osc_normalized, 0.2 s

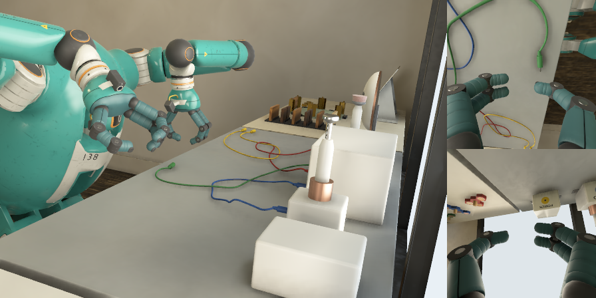R 509 -381 1003, 78 -25 -57, 31 95 1, 37, tips 0 -28 129, 12 27 130, -12 27 130. L 359 76 898, 8 13 -99, -99 8 -7, 37, tips 0 28 129, 12 -27 131, -12 -27 131. Base. Camera 872 -971 1189, -35 90 -25, 92 38 8

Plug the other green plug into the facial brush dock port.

[0.000, 0.000, 0.000, 0.000, 0.000, 0.000, 0.42, 0.000, 0.000, 0.000, 0.000, 0.000, 0.000, 0.000, 0.000, 0.000, -0.156, -0.067, -0.060, 0.001, -0.001, 0.257, 0.41, 0.000, 0.000, 0.000, 0.000, 0.000, 0.000, 0.000, 0.000, 0.000, 0.000, 0.000, 0.000]
